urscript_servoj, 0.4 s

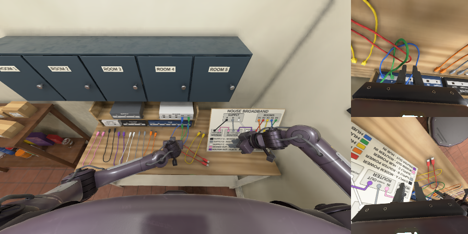R joints -22 62 12 118 -67 -15 56, 402 -309 184, 32 32 -89, -70 72 1, 25. L joints 24 23 -74 94 15 -69 63, 469 15 66, 57 2 -82, -3 100 0, 16. Torso joints 785. Base. Head 0 52. Camera 129 -2 769, 61 0 -79, 0 -100 0
servoj([-0.3867, 1.0823, 0.2154, 2.0579, -1.1613, -0.2567, 0.9811]) # right
rq_move(197) # right
servoj([0.4128, 0.4060, -1.2924, 1.6433, 0.2572, -1.2075, 1.1036]) # left
rq_move(218) # left
set_torso([0.785])
set_base([0.000, 0.000, 0.0000])
set_head([-0.0010, 0.9068])

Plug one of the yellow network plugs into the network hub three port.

servoj([-0.3862, 1.0830, 0.2161, 2.0591, -1.1624, -0.2562, 0.9827]) # right
servoj([0.4367, 0.3654, -1.3520, 1.5450, 0.2922, -1.1961, 1.1853]) # left
